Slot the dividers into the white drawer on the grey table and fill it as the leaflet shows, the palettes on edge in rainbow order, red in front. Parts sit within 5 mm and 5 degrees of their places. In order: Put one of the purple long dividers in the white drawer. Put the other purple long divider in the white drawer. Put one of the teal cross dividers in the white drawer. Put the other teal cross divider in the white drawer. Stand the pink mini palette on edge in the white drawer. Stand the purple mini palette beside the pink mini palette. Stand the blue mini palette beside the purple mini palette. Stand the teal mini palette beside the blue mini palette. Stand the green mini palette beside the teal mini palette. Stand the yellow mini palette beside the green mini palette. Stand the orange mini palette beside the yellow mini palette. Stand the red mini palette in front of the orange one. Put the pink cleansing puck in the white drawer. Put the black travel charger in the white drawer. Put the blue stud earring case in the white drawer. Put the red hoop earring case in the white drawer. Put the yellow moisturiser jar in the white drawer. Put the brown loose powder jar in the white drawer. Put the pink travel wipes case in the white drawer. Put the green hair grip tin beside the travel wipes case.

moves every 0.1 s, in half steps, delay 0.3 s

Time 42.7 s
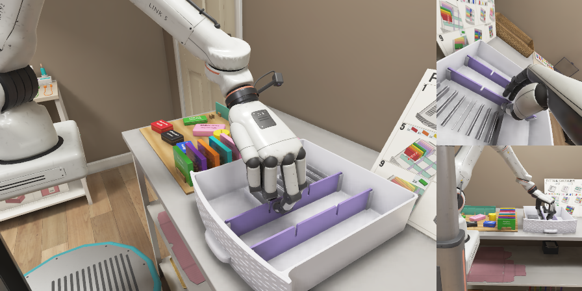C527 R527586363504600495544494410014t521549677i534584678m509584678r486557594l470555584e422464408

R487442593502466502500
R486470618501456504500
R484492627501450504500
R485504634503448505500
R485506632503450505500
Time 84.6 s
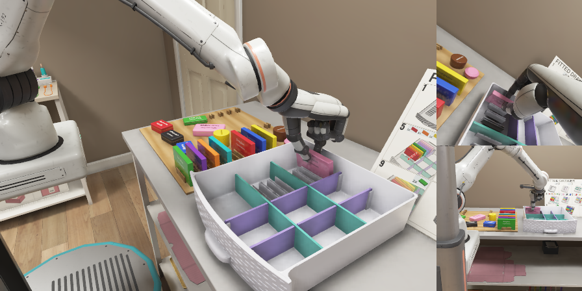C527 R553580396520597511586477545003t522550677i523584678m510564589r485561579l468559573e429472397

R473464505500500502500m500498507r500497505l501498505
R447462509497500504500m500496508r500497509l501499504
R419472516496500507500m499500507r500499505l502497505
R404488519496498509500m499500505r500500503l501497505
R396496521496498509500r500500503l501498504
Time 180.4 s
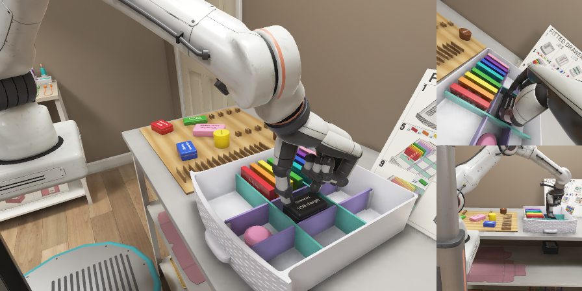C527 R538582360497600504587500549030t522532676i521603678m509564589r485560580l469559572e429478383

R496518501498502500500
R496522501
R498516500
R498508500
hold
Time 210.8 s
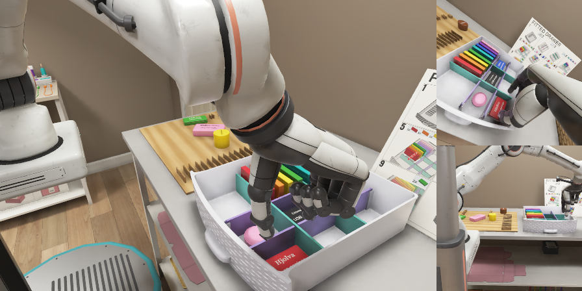C527 R525572331496600502589503546036t521527677i521606678m509561606r486557593l470555584e423479373

R487498552500494498500t500499500
R483496572498490498500
R479496592498488498500
R477496599500488498500
R475498603500488500500
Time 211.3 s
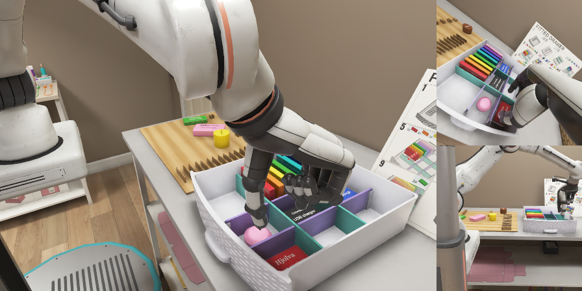C527 R523572337497600502588502548038t521525677i521607678m509562606r486557593l470555584e421475376

R474496605500488500500
R476496605500488498500
R477498603500486498500
R475498601500486500500
R475496601502488500500
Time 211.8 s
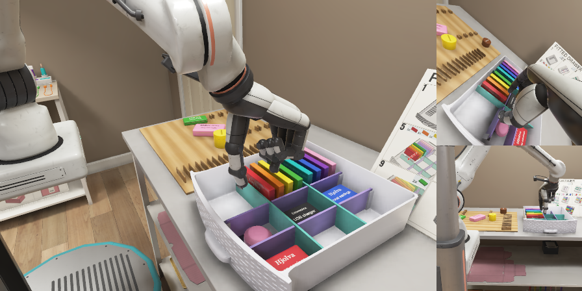C527 R517571366499600500581501558038t521525677i521607678m509562606r486557593l470555584e414463389

R477496603502488498500
R477498603500488498500
R475498601500488498500
R475496601500488498500
R477496599500488498500
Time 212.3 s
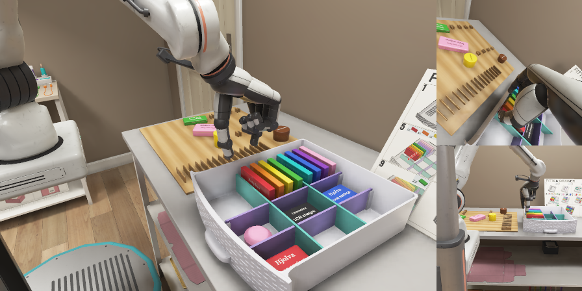C527 R511571395500600499574501568038t521525677i521607678m509562606r486557593l470555584e407456401

R477498601502488498500
R477498599502488498500
R477498599500488498500
R475498601500488498500
R476506595502488498500
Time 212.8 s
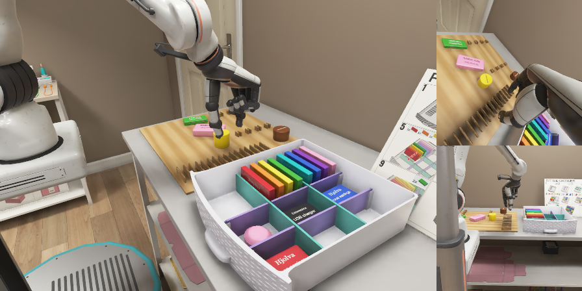C527 R505571424502600498565500576038t521525677i521607678m509562606r486557593l470555584e400452410

R483530572502490498500
R489552543
R494550517502498500500
R497532504
R500514498
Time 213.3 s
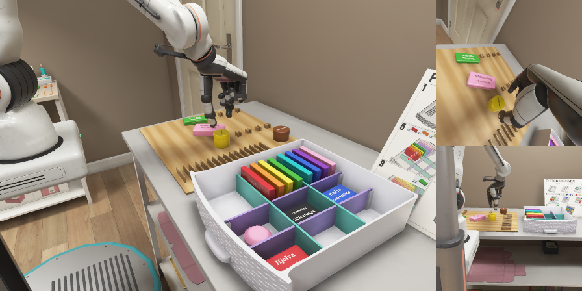C527 R500576447503600498557500582038t521525677i521607678m509562606r486557593l470555584e398451417

hold
hold
hold
hold
hold
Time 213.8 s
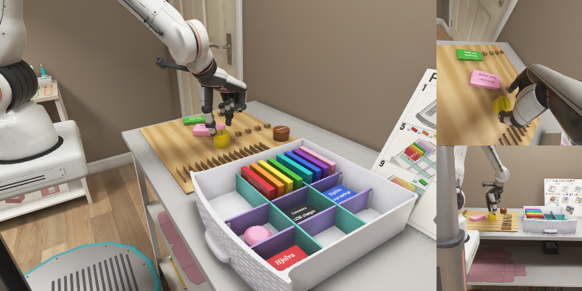C527 R500582449503600498557500582038t521525677i521607678m509562606r486557593l470555584e403452417

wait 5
R498510498500500498500
R499520496
R498524498
R500522500
R498514500
hold
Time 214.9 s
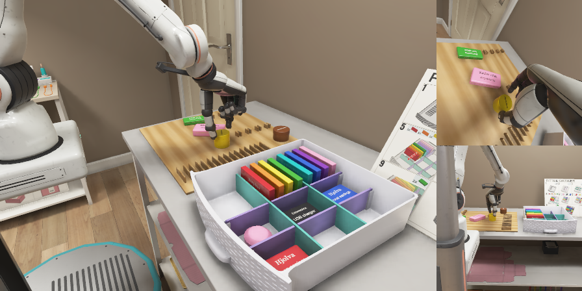C527 R500585448504600498557499582038t521525677i521607678m509562606r486557593l470555584e404453417

hold
hold
Rt500504500i500497500
Rt500506500i500495500
Rt500506500i500495500
Rt500505500i500495500
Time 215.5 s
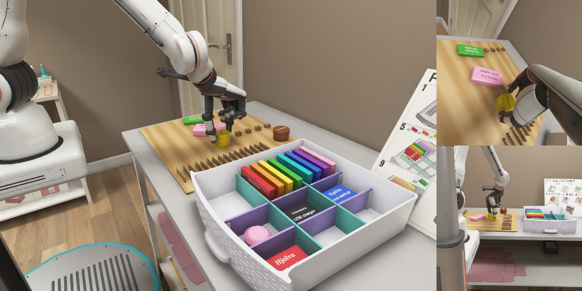C527 R500588448504600499557499582038t521525677i521607678m509562606r486557593l470555584e406454417

Rt500505500i500495500
Rt500504500i500495500
Rt500502499i500497499
Rt501507498i501492498m500500497r500500498l500500498
Rt501513497i501487497m500499495r500500496l501500496
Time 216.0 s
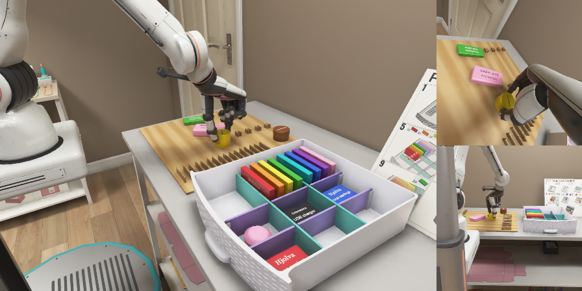C527 R500587448504600498557499582027t521533677i522601678m509562606r486557593l470555584e406454417

Rt501515497i501486497r500500496l501501496
R500496500m500500495r500500496l501501496
R500486500t501515497m500500495r500500496l501501497
R498472500i502486497m500500496r499500496l500501497
R498446498m500500496r499501496l500501497
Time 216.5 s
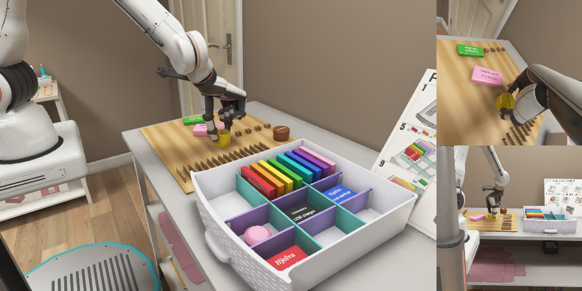C527 R500588448504600498557499582025t521534676i521600678m509561601r486557589l470556580e406454417

R502424490m500500496r500501496l500501497
R512410470500508500500m500500496r500501496l500501497
R522410443500516500500m500501496r500501497l500501497
R536434416500524502500
R546466395500530502500m500502498r499502498l500501499
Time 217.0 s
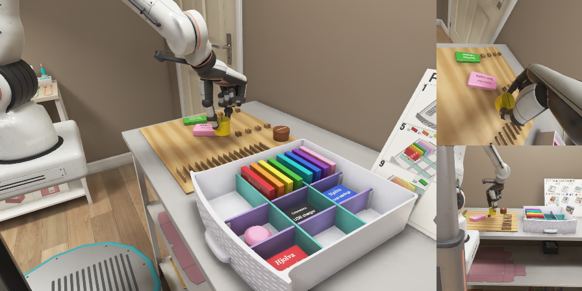C527 R501574447505600499557499582025t521534676i522600678m509561593r486558583l470558575e400451417

R550488386500532502500
R553496382498534500500
R553500384498534500500
R551500384498534500500
R551498380496534499500
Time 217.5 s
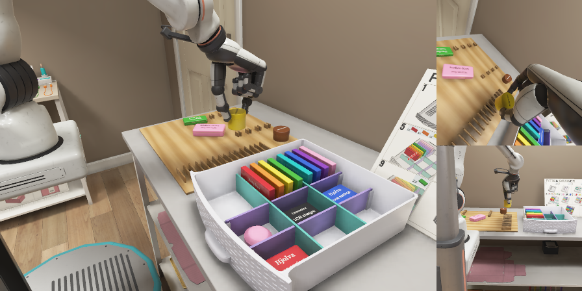C527 R512562421503600498576499565026t521534676i522600678m509563590r485560580l469559572e397450412

R550498386496532497500
R553498384498532498500
R553498384498534498500
R550498386496534499500
R550498386496534499500
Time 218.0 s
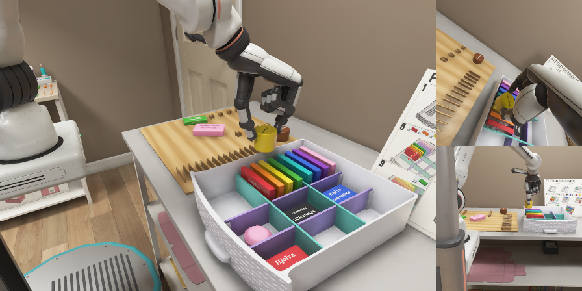C527 R526562389502600498593499538026t521534676i522600678m509563590r485560580l469560572e406454405

R552498386496534497500
R550504388496532497500
R545528401496528497500
R538556416496524497500
R523574450496516497500
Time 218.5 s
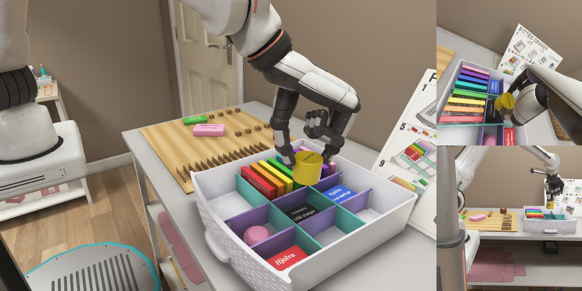C527 R540562357500600497600500507026t521534676i522600678m509563590r485560580l469560572e417463394

R508574479
R502554498496502497500
R500536502
R497514504
hold
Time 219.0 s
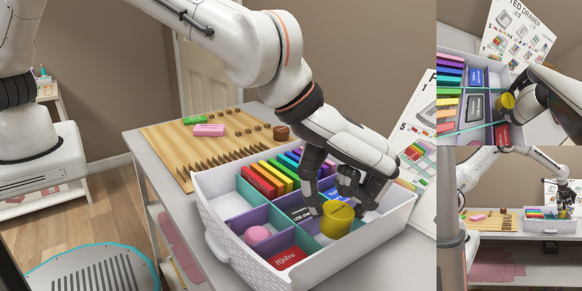C527 R547579341500600497600500492026t521534676i522600678m509563590r485560580l469560572e428475386

R498496502
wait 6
R498496502
hold
hold
hold
R498502502t502514497m500501499r500501499
R498510502
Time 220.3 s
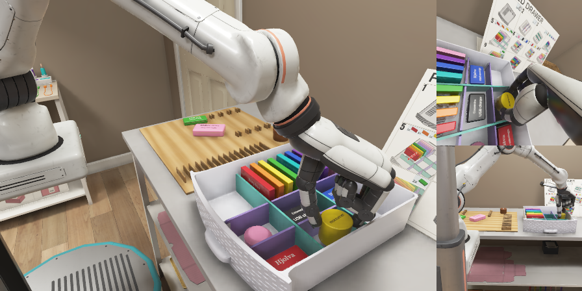C527 R547582342500600496600499491026t521534676i522600678m509563590r485560580l469560572e429477386

R498518502
R500520502
R500516502
R498510502
R498504502500498498500
hold
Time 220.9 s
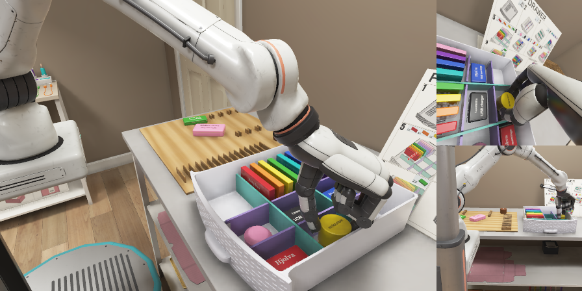C527 R548586342500600496600499491027t522534676i522600678m509564589r486561580l469560572e430478385

hold
hold
R498494500t501507499i501493499
Rt500501500i500499500
Rt500499500i500501500
R498498502t500499500i500502500
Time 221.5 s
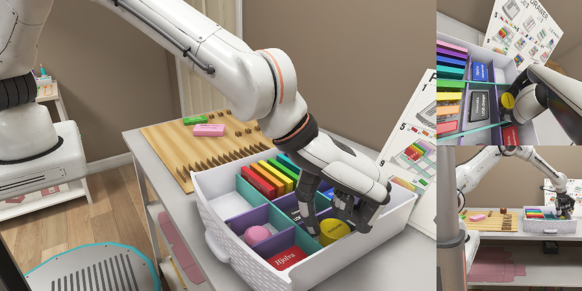C527 R548588342501600496600499492027t522534676i522600678m509564589r486561580l469560572e431479385

Rt500499500
R498494502
R498486502
R496474501t500498500m500499505r500499502l501498503
R496458501m500498510r500499505l500498504
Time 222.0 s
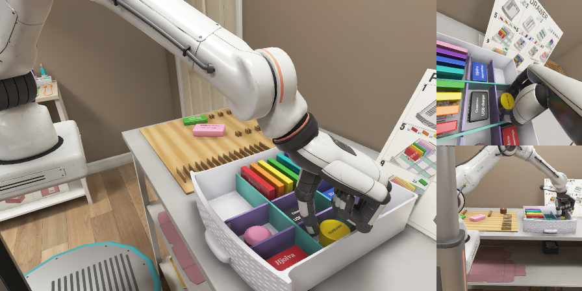C527 R548588342501600496600499492030t522532676i522602678m509564589r486561580l469560572e431479385

R498446500m500497511r501496507l501497508
R498452500m500499510r500498509l500499505
R496468501500500502500i500501500m500500506r500500505l501500504
R498484502r499501505l501500502
Rm500500502r500500503l501500502
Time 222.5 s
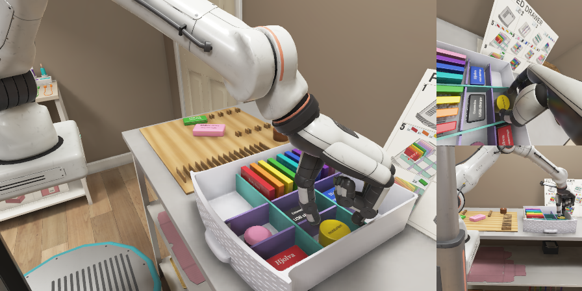C527 R548579342501600496600498492030t521530676i522602678m509562598r486558585l469557577e428475386

Rl500500502
Rr500499502l500500502
hold
Rr500500501l501499501
Rl501499501
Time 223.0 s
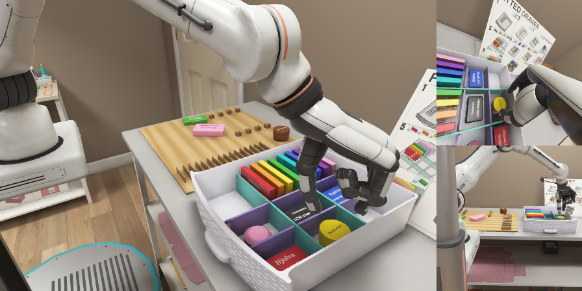C527 R547575342500600496600499492031t521530676i522603678m509561605r486557593l469557583e427474387

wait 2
R498486502t500494500i499505500
R496476509
R497476536500496498500
R496486567502492498500i500501500
R498490589502488500500
R498494600502486500500
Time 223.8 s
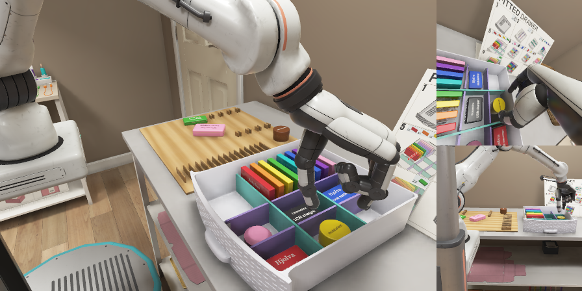C527 R547572343501600496600499493038t521525676i521608678m509561605r486557594l470555584e427473387

R497496604504486501500
R497496602504488501500
R497494604504488499500
R497494604504488499500
R497496604506486501500
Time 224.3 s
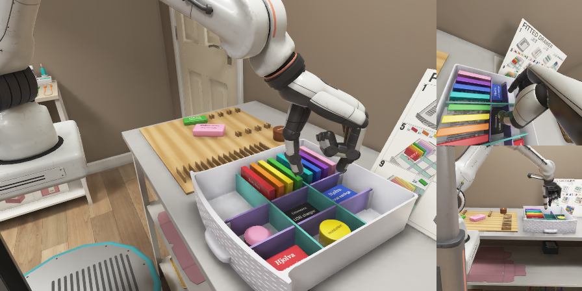C527 R547571369502600498600499504039t521524676i521608678m509561605r486557594l470555584e424468396

R497496602506486501500
R497494604506488499500
R497494604504488499500
R498494600504486499500
R497496604504486499500
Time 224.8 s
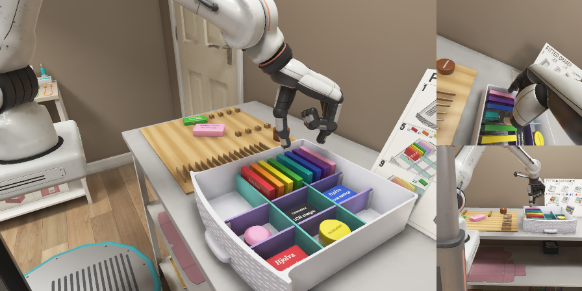C527 R547570398502600502599498516039t521524676i521608678m509561605r486557594l470555584e422464405

R498496600504488499500
R498494600506488499500
R497494604506486499500
R497498604504486499500
R498508598504488499500
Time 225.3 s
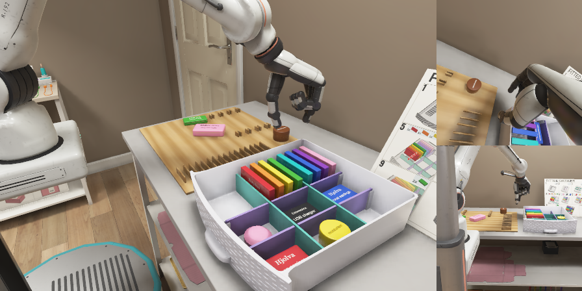C527 R548569426502600504596497528039t521524676i521608678m509561605r486557594l470555584e422463413

R498522589504490499500
R498546561504492501500
R498564528
R501554506
R500534500
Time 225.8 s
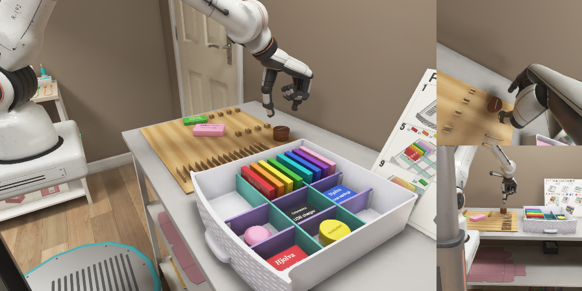C527 R547573453501600507592496539039t521525676i521608678m509561605r486557594l470555584e424465421

R498514498
R498502498500500498500
R498498498
hold
hold
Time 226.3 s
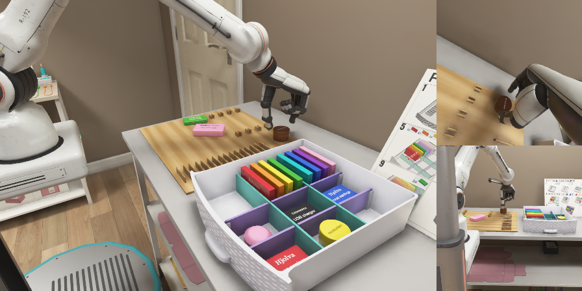C527 R547584455501600508592496540039t521524676i521608678m509561605r486557594l470555584e429469423

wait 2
R498488502
R497478504
R499474504
R499478504
R497488504
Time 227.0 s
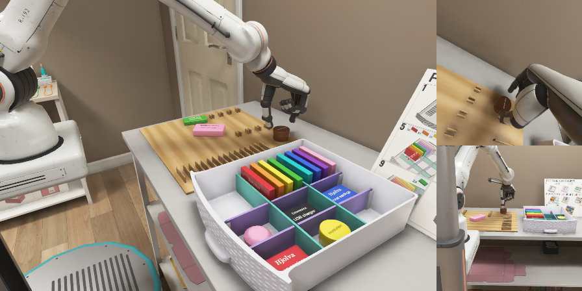C527 R547582455501600509592495540039t521524676i521608678m509561605r486557594l470555584e429469423

R498494502502500500500
hold
hold
hold
hold
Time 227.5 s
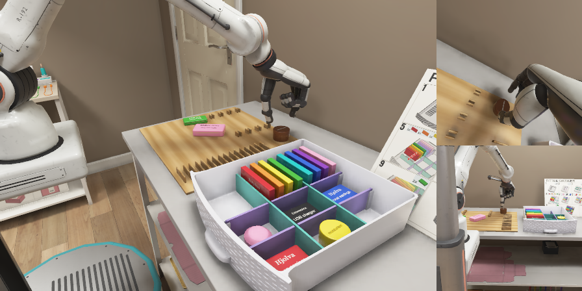C527 R547579456501600509592495540039t521524676i521608678m509561605r486557594l470555584e427468423

hold
hold
hold
R498500498
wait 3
R498488502
R497478504
R497474504
R498478502
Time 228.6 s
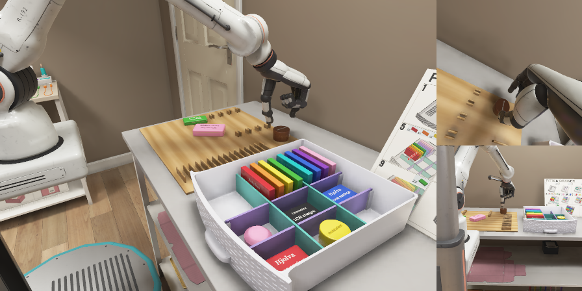C527 R548579456501600509592495540039t521524676i521608678m509561605r486557594l470555584e428468423

R498486502
R498494500500498500500
hold
hold
hold
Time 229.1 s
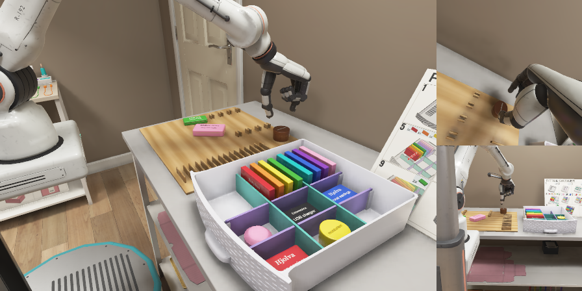C527 R547574456502600509592495539039t521524676i521608678m509561605r486557594l470555584e426466423

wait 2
R498508500
R498518498
R501532494
R502538492500502498500
R502534492
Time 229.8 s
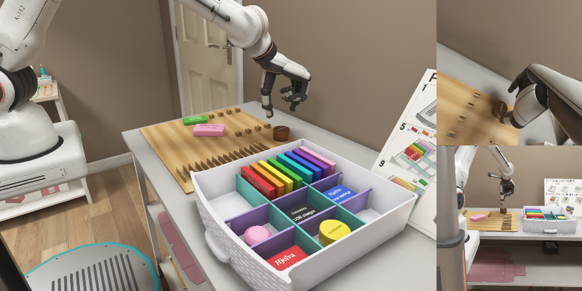C527 R547575456501600509591495540039t521524676i521608678m509561605r486557594l470555584e426467423

R499522496
hold
R498500500
hold
hold
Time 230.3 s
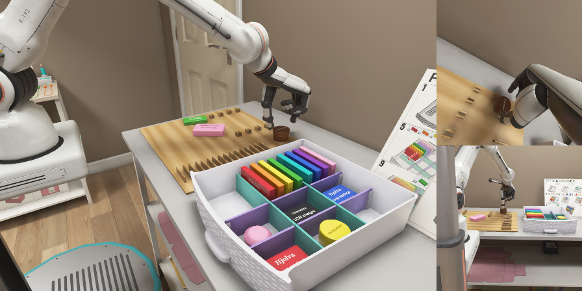C527 R548584455502600509592495540039t521524676i521608678m509561605r486557594l470555584e429470422

R498498500
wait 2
R498504500
R498510498
R496518497
R496522499
R498520500
R500512500500500500500
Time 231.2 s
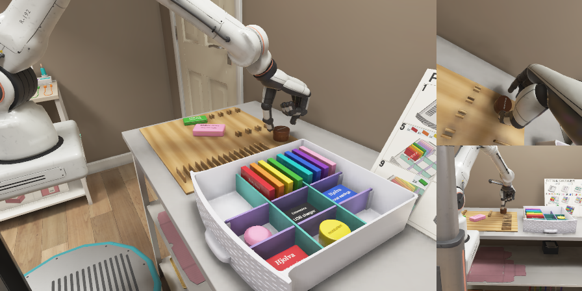C527 R548585455502600509592495540039t521524676i521608678m509561605r486557594l470555584e430470422

R498506500
hold
hold
hold
Rt500506500i500495500
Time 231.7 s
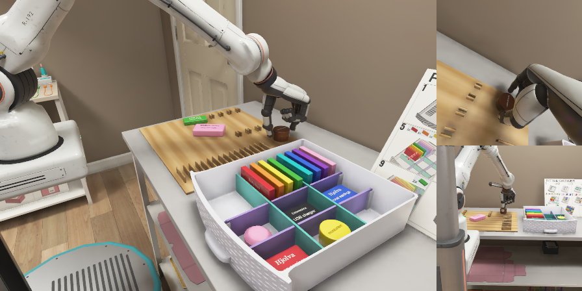C527 R548590455502600509592495540039t521524676i521608678m509561605r486557594l470555584e432472423

hold
Ri500495500
Rt500504500i500495500
Rt500504500i500495500
Rt500504500i500495500
Rt500502499r500500499
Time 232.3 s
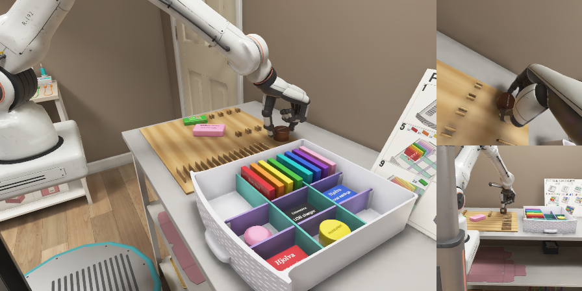C527 R548590455502600509592495540031t521530676i521603678m509561605r486557594l470555584e432472423

Rt501508498i501491498m500500497r500500496l500501497
Rt501514497i501486496m500500495l501500496
Rr500500496l501501496
R498490500t501515497i501486497m500500495r500500496l501501496
R498478500i502487498m500500496r500500496
R498454498m500500496r500501496l500501497
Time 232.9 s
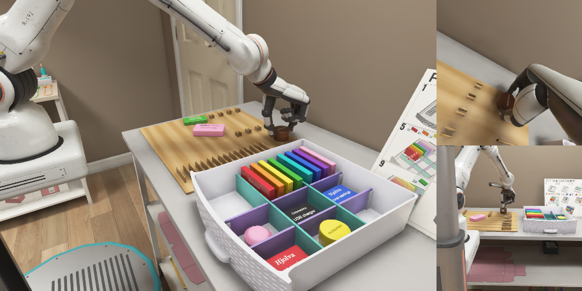C527 R548590455502600509592495540028t521532676i522599678m509561602r486557591l470556582e432472423

R499428494m500500496r500501496l500501497
R502412478500502500500i502486497m500500496r500501496l500501497
R507412457500506500500m500500496r499501496l500501497
R514426431500510500500m500501496l500501497
R518452412500514502500r499502498
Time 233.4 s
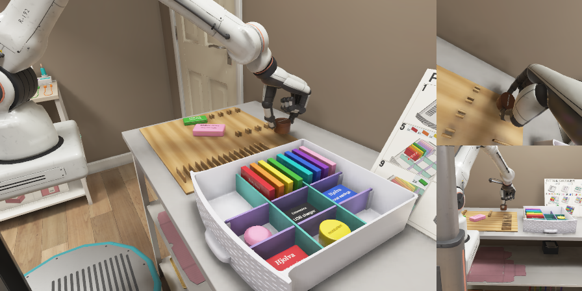C527 R548581454502600509592494539027t521532676i522600678m509562595r486558585l470558576e428468422

R521476400500514502500
R522488394500514500500m500502499r500502499
R522494392498516500500
R522496394498516500500
R523494397498516500500
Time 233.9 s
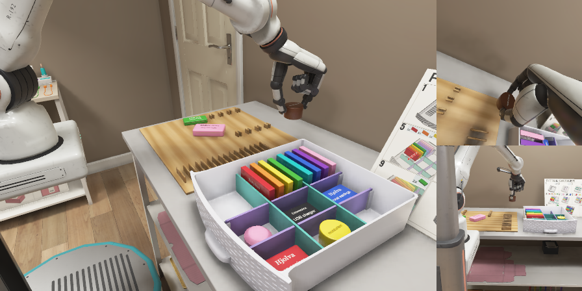C527 R552565435503600509595495530027t521532676i522600678m509563590r486559580l469559573e424465416

R522496394498518500500
R521494396498516500500
R522496394498516500500
R523494397498516498500
R522494394498516498500
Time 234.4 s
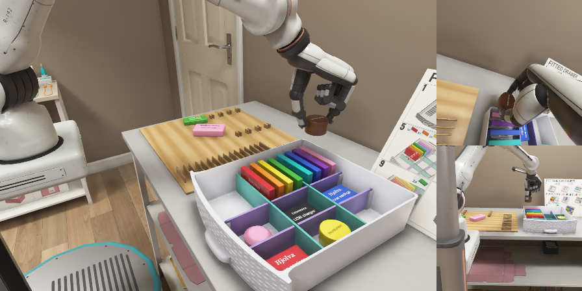C527 R559564405504600509599495515028t521532676i522600678m509564589r486560580l469559572e428468406

R522494392498518500500
R521496396498518500500
R522510402498516498500
R521532408498514498500
R514558431496510497500
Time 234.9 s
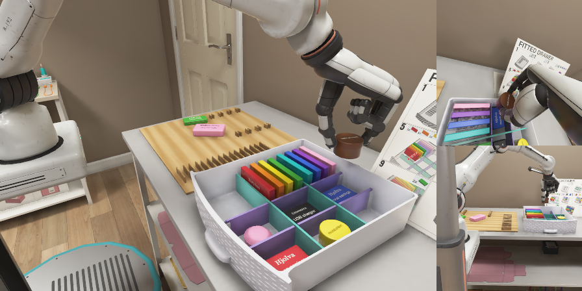C527 R565563375504600508600496499028t521532676i522600678m509564589r486560580l469559572e433477396

R507576465496506497500
R502572490
R500550502
R497526504
hold
